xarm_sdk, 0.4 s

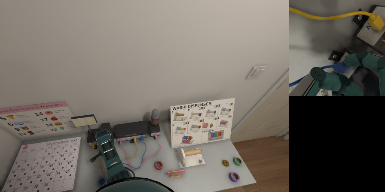R 517 150 35, 52 10 -85, 85 1 53, 33, tips 0 29 106, 20 12 143, -20 11 142. Base. Camera 109 -14 913, 67 -12 -74, -18 -98 0
arm.set_servo_cartesian([517.1, 149.7, 35.2, 148.1, -4.4, 93.5])
arm.set_gripper_position(193)
arm.move_thumb(0.0, 28.7, 106.3)
arm.move_index(20.5, 11.8, 142.9)
arm.move_middle(-19.7, 11.4, 141.9)
base.move(0.0, 0.0, 0.0)

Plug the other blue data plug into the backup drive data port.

arm.set_servo_cartesian([508.9, 149.2, 39.1, 148.1, -4.4, 93.6])
arm.set_gripper_position(257)
arm.move_thumb(0.0, 29.2, 106.5)
arm.move_index(28.8, 16.1, 151.0)
arm.move_middle(-26.9, 15.7, 150.0)
